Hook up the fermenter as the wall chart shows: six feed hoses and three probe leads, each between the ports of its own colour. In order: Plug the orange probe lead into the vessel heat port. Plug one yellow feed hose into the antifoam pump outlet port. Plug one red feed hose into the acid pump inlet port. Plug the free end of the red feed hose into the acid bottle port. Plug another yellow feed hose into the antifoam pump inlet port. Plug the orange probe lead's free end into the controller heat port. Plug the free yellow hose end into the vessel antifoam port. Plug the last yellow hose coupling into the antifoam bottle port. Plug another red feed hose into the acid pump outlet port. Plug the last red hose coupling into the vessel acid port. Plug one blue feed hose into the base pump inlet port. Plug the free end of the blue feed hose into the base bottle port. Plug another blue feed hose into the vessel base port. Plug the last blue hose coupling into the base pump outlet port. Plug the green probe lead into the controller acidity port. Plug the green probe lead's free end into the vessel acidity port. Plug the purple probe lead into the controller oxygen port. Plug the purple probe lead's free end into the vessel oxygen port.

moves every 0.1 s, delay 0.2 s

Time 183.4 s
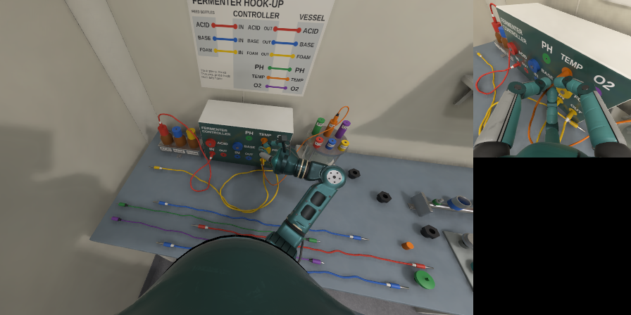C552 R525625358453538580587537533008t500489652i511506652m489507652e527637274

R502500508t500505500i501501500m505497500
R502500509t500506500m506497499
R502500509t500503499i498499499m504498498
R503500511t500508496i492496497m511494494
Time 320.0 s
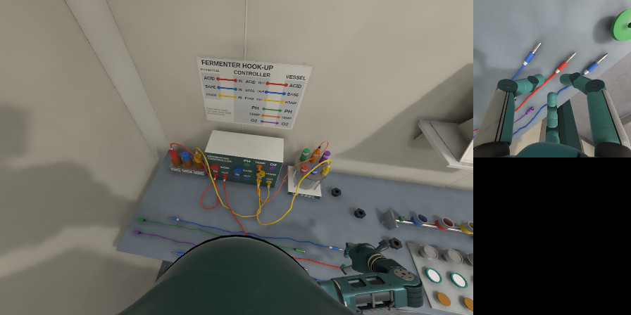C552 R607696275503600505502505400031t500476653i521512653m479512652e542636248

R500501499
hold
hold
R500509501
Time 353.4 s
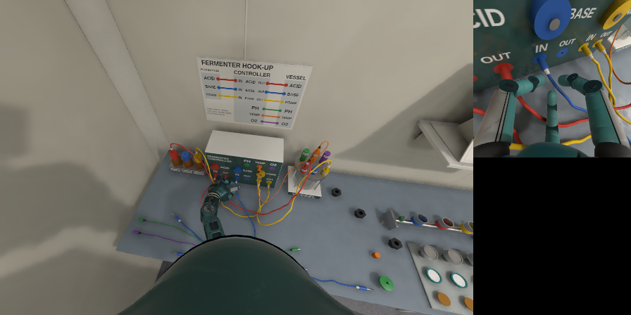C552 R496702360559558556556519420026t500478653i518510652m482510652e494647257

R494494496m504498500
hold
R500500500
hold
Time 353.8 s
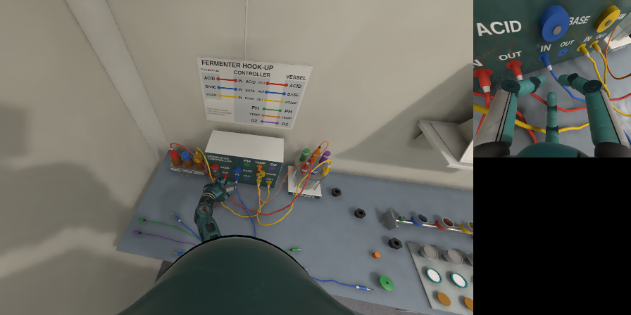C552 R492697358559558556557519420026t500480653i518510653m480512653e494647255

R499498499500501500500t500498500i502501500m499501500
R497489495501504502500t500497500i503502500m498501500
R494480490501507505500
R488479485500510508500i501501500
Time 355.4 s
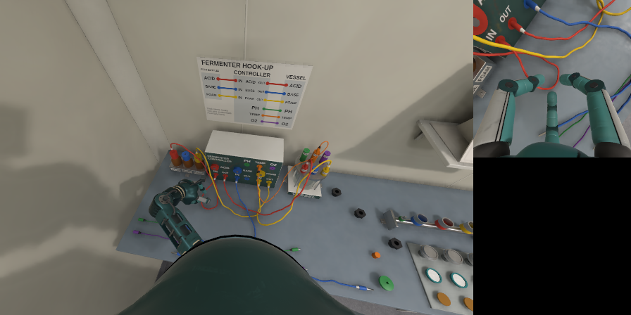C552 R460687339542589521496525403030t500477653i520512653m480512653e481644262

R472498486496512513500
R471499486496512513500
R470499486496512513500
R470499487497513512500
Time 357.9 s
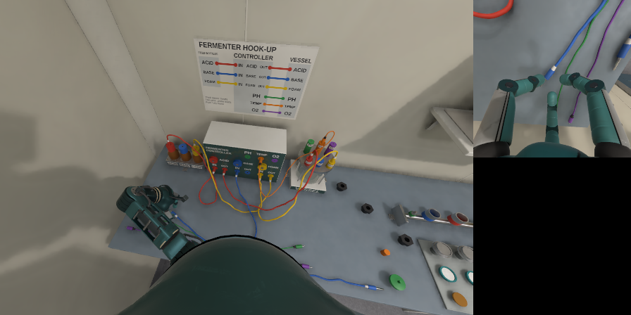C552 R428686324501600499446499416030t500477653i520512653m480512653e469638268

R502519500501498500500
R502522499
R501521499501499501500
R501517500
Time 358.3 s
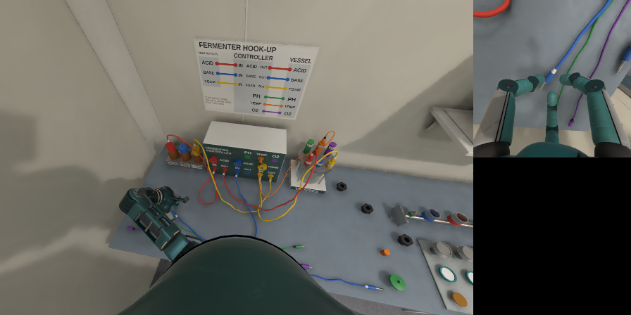C552 R429690324501600499448500415030t500477653i520512653m480512653e470639268

R500513500
R500510500
R500508500
Rt500499500
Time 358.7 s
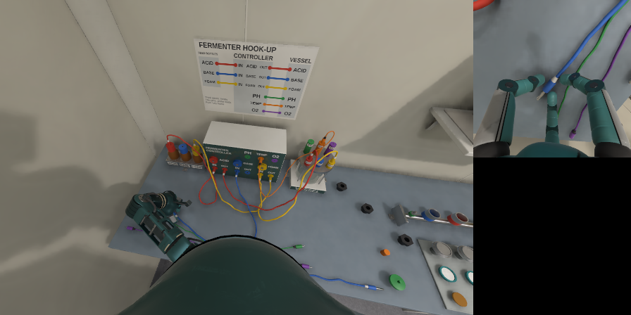C552 R429698324500600500448500414030t500477653i520512653m480512653e471639267

Rt500505500i496498500m504497500
R500506500
Rt500505500i496498500
Rt500505500i496498500m504498500
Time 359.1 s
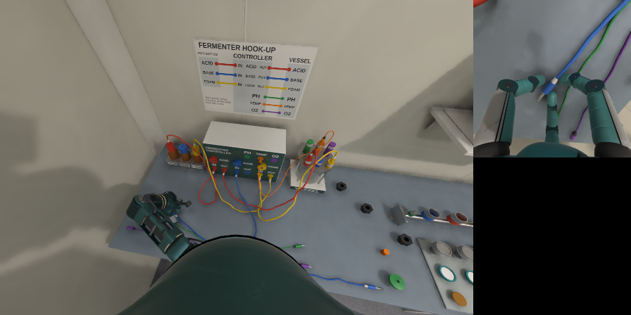C552 R428699324500600501448500414029t500477653i520512652m480511652e470639268

Rt500505500i496498500m504498500
R501506498t500501500i496498500m502499500
Rt500505498i495497498m505497498
Rt500511495i488493494m513493493
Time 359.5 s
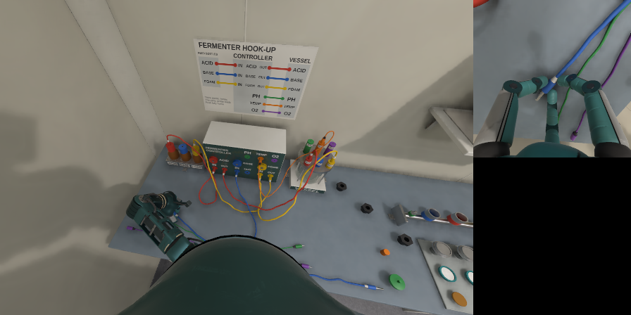C552 R428698325500600501448501414019t500483653i516509653m485509653e470639267

Rt500517492i482490489m519489489
Ri483490489m519489489
R501503498
R501497498i486492491m515491490
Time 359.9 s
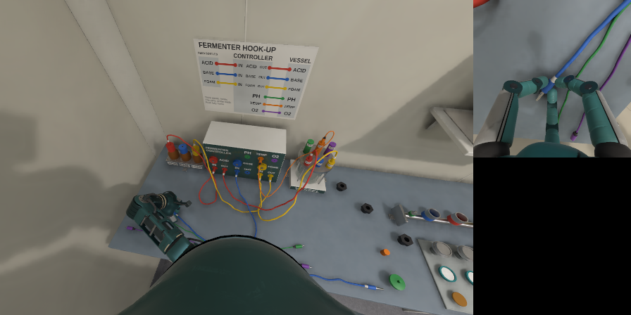C552 R428699324500600501448501414013t500483652i512507651m488507652e470639267

R501488498
R500478500t500516492i490494494m510494493
R500480500t500513494i493496496m508496495
R500490500
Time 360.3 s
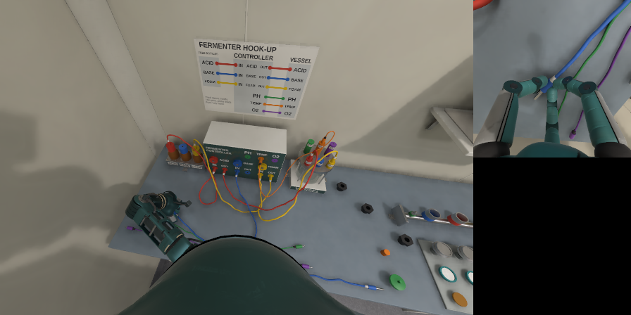C552 R429696323500600500448500414008t500482653i509505649m492505650e471640266

hold
R500500500
hold
R500498501499502501500t500517492i489493493m512493492
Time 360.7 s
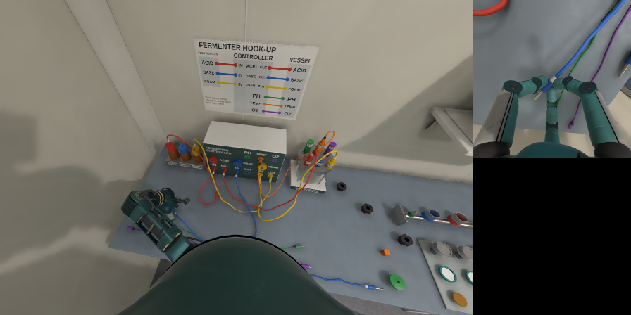C552 R428691324500600500448500414009t500482653i509505649m492505650e470639267

R499496504498505504500t500518491i488493492m513493491
R498493506496508508500i487493492
R497492507495511511500
R497491508494513512500
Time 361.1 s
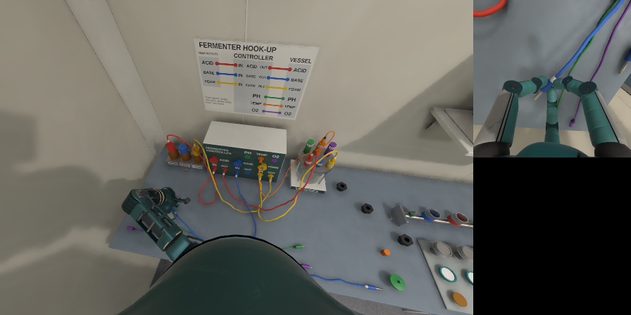C552 R428690324497600499445497416009t500482653i509505649m492505650e470639268

R496489508494513512500
R496489507494513512500
R496490507494513513500
R496489507494513513500
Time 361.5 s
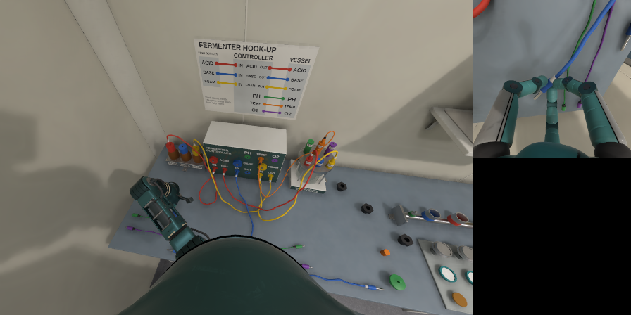C552 R426686327479597492433480428008t500482653i509505649m492505650e472638272

R497489507494512512500
R497489507494512512500
R496489507494513513500
R496490507494513513500
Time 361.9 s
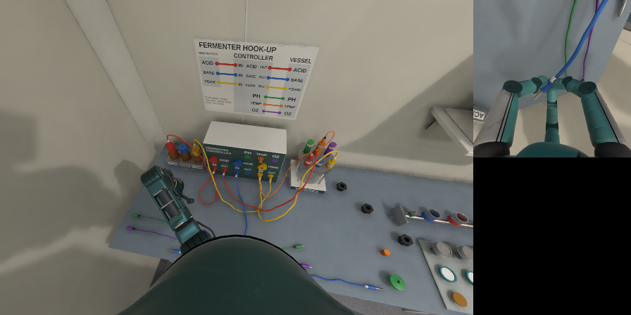C552 R424681330459591490426461445008t500482653i509505649m492505650e474637276

R496490507494513513500
R496489507494512512500
R496490508494512512500
R496490508494513513500
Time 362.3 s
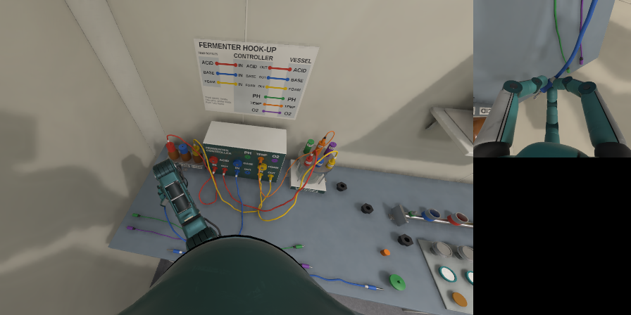C552 R422676333440580492427442464008t500482653i509505649m492505650e477638278

R497491508494513513500
R497491508494512512500
R496491508494512512500
R496491508493513513500
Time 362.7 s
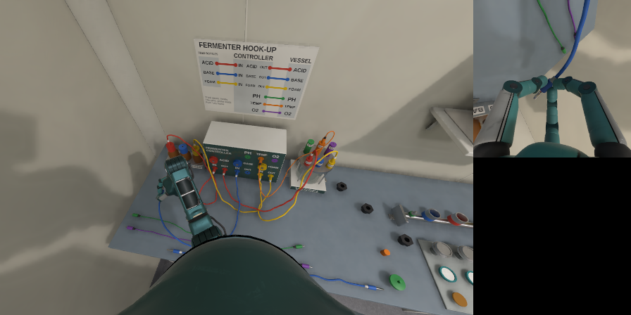C552 R419671337425566499435426484008t500482653i509505649m492505650e481638279

R497492509493513513500
R497492509494512512500
R497492509494512512500
R497492509493512512500
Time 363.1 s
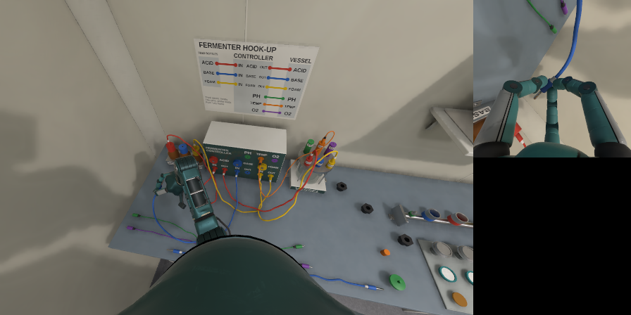C552 R417667341415551509449414503008t500482653i509505649m492505650e484639278

R497493510493513512500
R498494510493513513500
R498494510493513513500
R499493510493513512500
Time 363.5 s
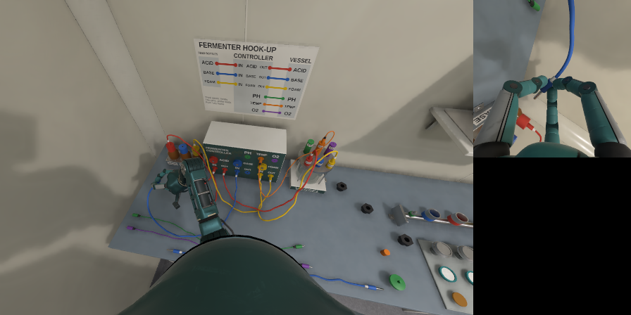C552 R416663346409537521467408520008t500482653i509505649m492505650e486640277

R499494510493513512500
R500494510494512512500
R501494511493512512500
R501495511493513512500
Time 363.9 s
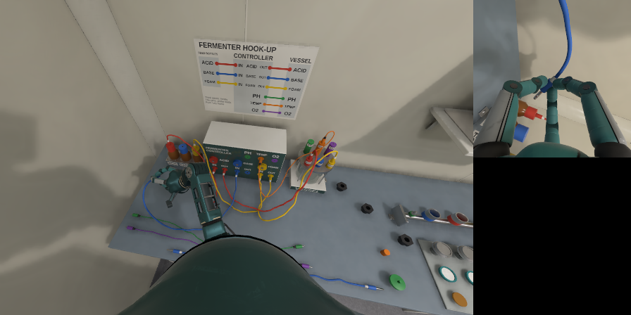C552 R415660351410523536491407535008t500482653i509505649m492505650e488641275

R502496511493513512500
R503496510493513512500
R503495511493513512500
R504496510493512512500
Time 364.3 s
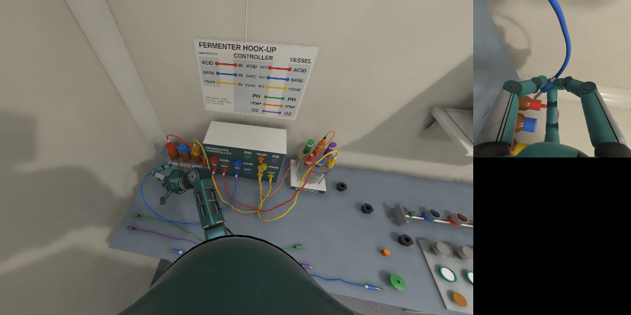C552 R416657356415511551515411544008t500482653i509505649m492505650e489642272

R505496511493512512500
R505496511493513511500
R505497511493513511500
R506497511493512512500
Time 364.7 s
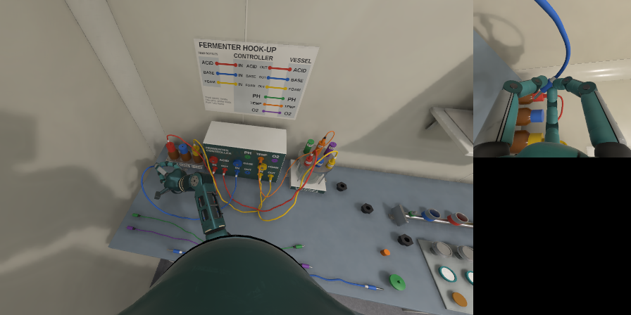C552 R418655361425503566540422548008t500482653i509505649m492505650e490643269

R507496511493512513500
R508496511493513512500
R508497511493513512500
R508497511493512512500
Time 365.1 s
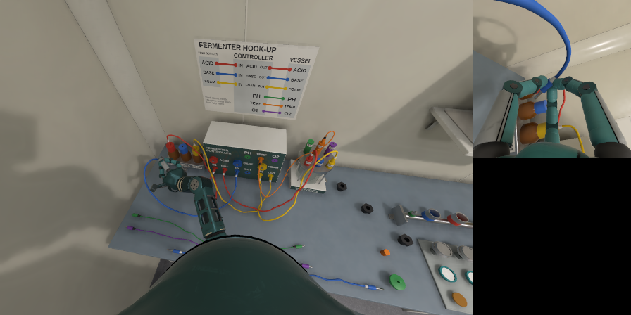C552 R421654367439499579562436546008t500482653i509505649m492505650e490644267

R508497512493512513500
R507497512493512513500
R508497513493512513500
R508497514493512512500m512492492
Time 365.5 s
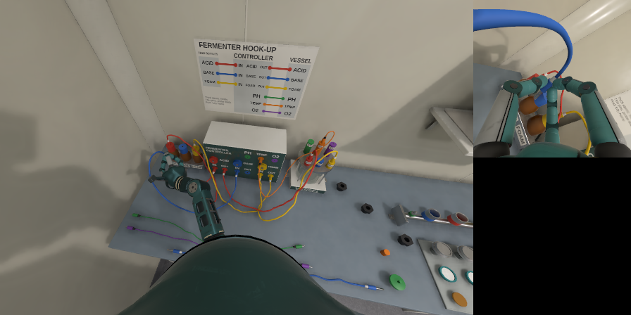C552 R424652372454498589578452540008t500482653i509505649m492505650e490644266

R507497514494512512500
R506498513495511512500
R506498511495509510500
R505500514496506506500
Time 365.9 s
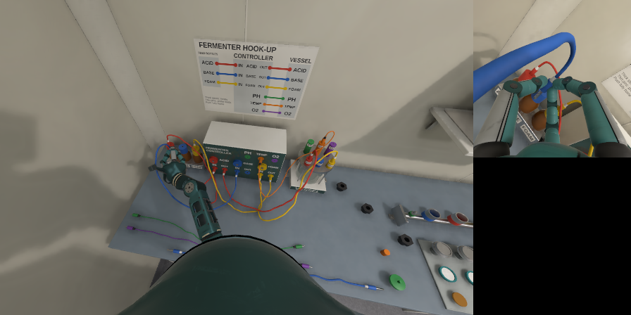C552 R429651379473501596593474526008t500482653i509505649m492505650e488644268

R505502522499503503500
R505503529500501501500
R505503529
R505503526t500519490i487492491m513491491
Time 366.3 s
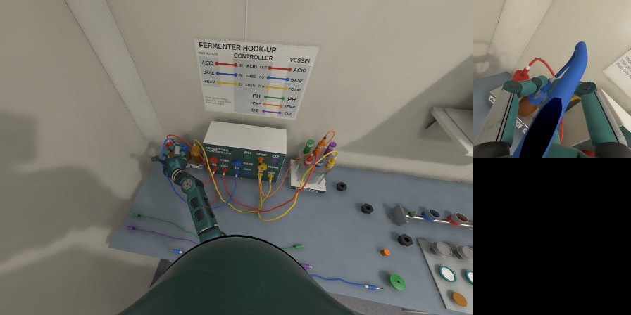C552 R431651384482504598597485518008t500482653i509505649m492505650e486642273

R505502522t500518491i488493493m512492492
R503501515m512492492
Rm512492492
R500500501
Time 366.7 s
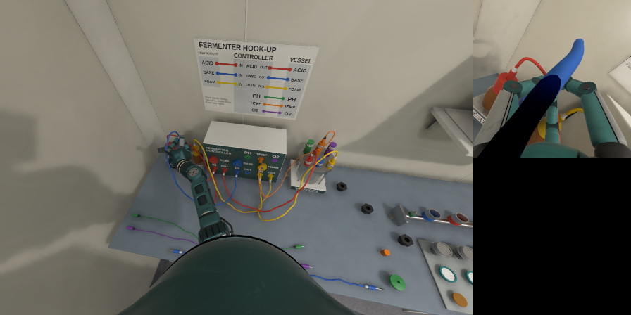C552 R433652397482503598597486518008t500482653i509505649m492505650e484637283

hold
hold
hold
R501503501500493500500
R502505502500488500500
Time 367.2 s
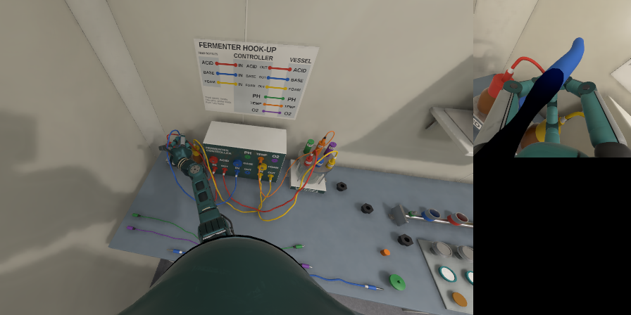C552 R434653399482503598597486518008t500482653i508505649m492505650e484636285

R502503502500491500500t500520490i487492491m514492490
Rt500518491i488493492m513492491
R500500500
hold
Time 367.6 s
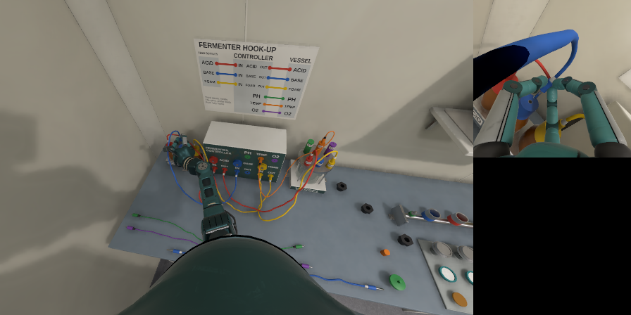C552 R434654399471503596594485530008t500482653i508505649m492505650e486634288

R499500499499500500500
R498501499496500499500
R498503498494500497500
R499504498
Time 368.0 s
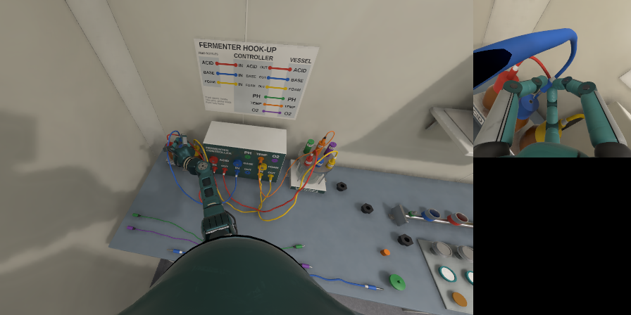C552 R434654399471505595594486530008t500482653i508505649m492505650e486634288

R500504498
R500504499499500500500
R500505500
R500505501
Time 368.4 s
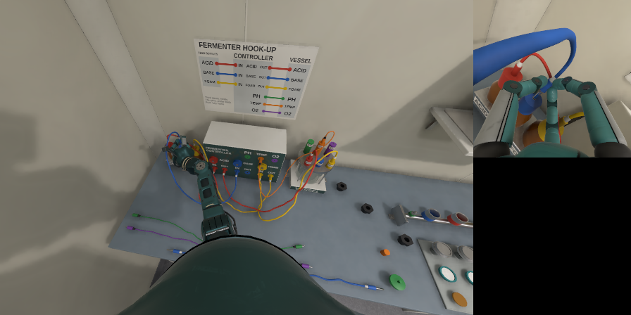C552 R433656398471510595594485530008t500482653i508505649m492505650e486635287

R500505500
R500503500t500521490i486492491m516491489
Rt500519491i487493492m514492491
Rt500521490i486492491m516491489
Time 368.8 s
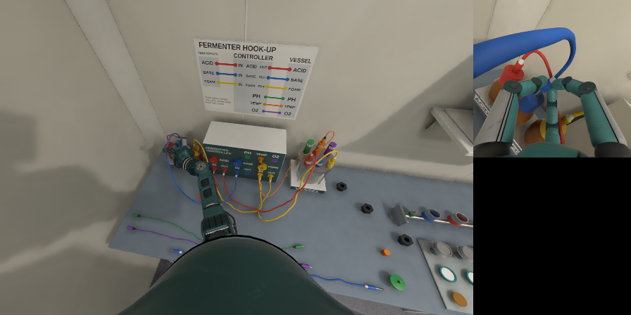C552 R433658398471510595594485530008t500482653i508505649m492505650e486634287

Rt500523488i483490489m518490487
R500500500t500527484i478487483m523487481
R500503500500502500500t500529483i476486481m525486479
R499507499500504500500
R498509499500504500500t500530482m525486479
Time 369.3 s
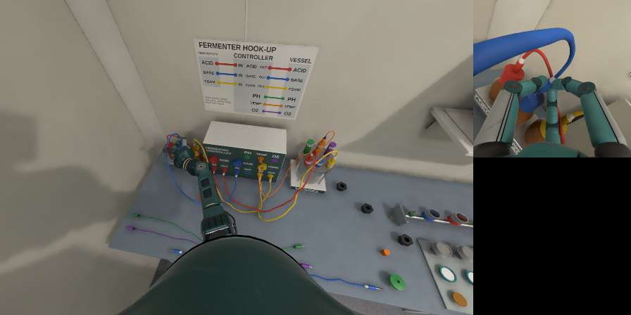C552 R433658399471510595594485530007t500482653i508504649m493504650e486634288

R498510499499504500500
R499510499
hold
hold
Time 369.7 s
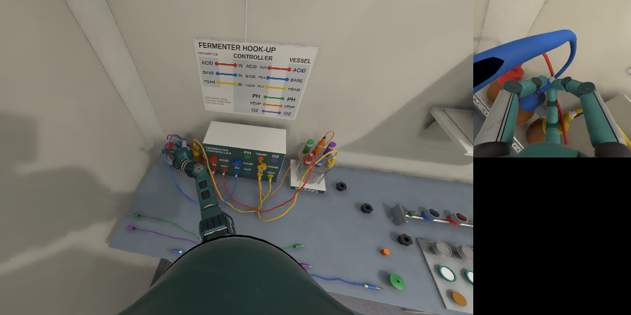C552 R433660399477510597596485525006t500482653i507504649m493504650e484635288

hold
R499508500t500534478i472484475m529483473
R499511500t500538474i469482469m532481467
R499514500i468482468m533481466
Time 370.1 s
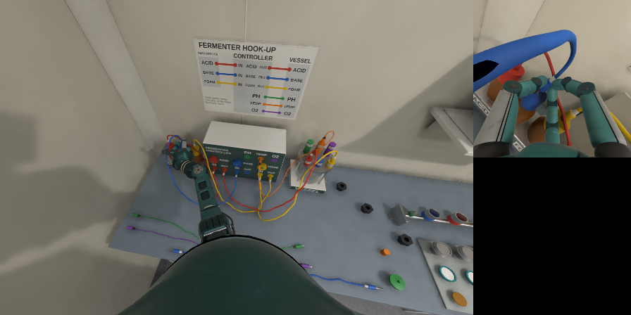C552 R433660399477510597596485524006t500482653i507504649m493504650e484635287

R499517500
R499520499t500538473
R499522498
R500516501
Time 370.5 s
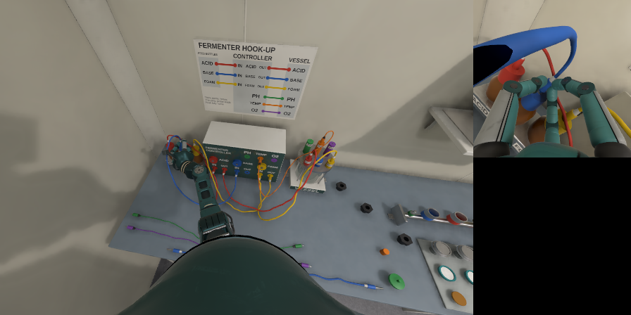C552 R433661400477508597596485524006t500482653i507504649m494504650e483634289

R500513501
R499513501
R497513501
hold
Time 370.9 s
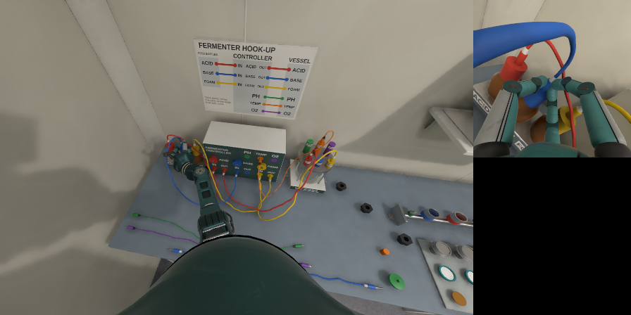C552 R433664400477508597596485524006t500482653i507504649m494504650e483633291

hold
hold
R498506500t500538474i468482469
R500499499t500529482i477486480m524486478
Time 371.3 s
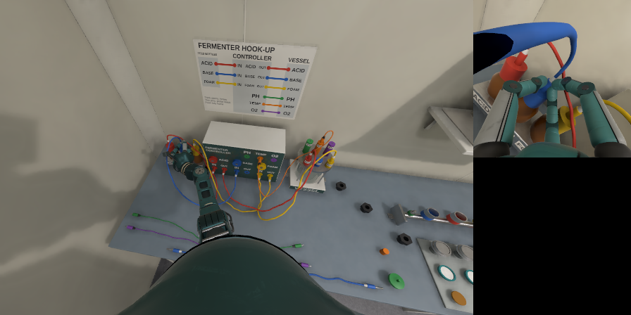C552 R432664400477508597596485524006t500482653i507504649m494504650e482633291

R500497499499500500500t500511494i496498496m504498495
R500496499t500496499i511507503m488507502
R501494497t500495500i514508504m485508503
R502492495t500494500i516509505m484509504
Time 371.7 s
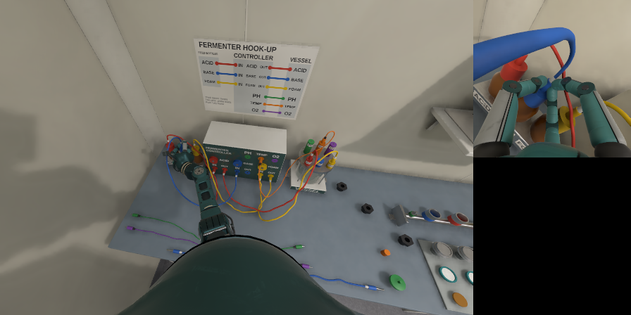C552 R434663398477510597596485524007t500482653i507504648m493504650e484635286

R503493490t500497500i511506503m493504502
R503494486i507504502m499501500
R503493485
R504491487
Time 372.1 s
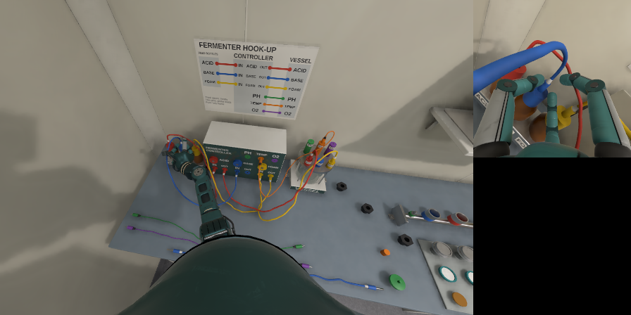C552 R434661396477510597596485524033t500476652i522513653m478513653e485637284

R503493492i501501500
Ri499499500
Ri496498499
hold
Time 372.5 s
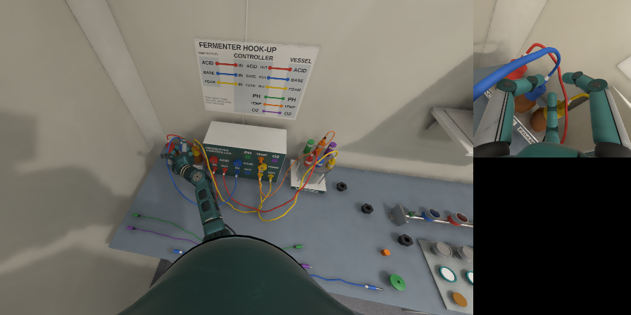C552 R435658391477510597596485524035t500476652i525514653m479512652e487640277

Ri497498499
hold
R502498495
R504494489
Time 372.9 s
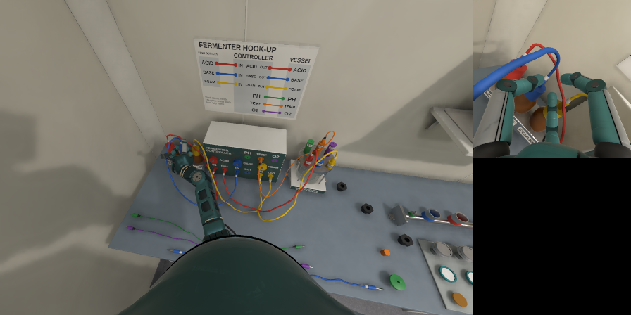C552 R435658390477510597596485524032t500476652i522513653m479512652e487640277

R507490482
R509486476
R512484472
R512484472
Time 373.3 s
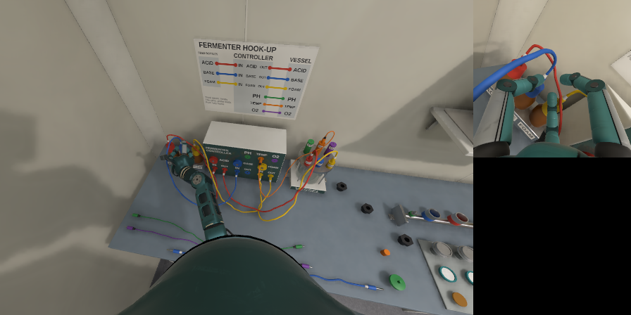C552 R436656387477510597596485524031t500476652i521512652m479512652e489642272

R511486472499500500500t500504500i496498500m504498500
R510489471497499500500
R508495470494499499500t500502500i499499500m501499500
R507504468490499498500t500508497i489494495m511494495
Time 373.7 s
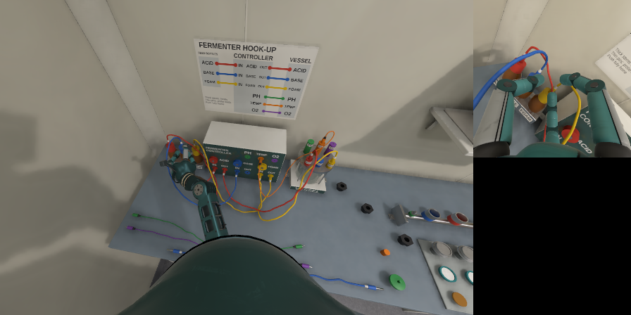C552 R442648373477511597596485524030t500477652i520512652m480512652e493646260

R505511466486498498500t500502500i499499500m501499500
R504514465483498497500t500507497i490494496m509495496
R503515465483498496500t500497501i503502502m497502502
R503515465482498496500t500497502i504502502
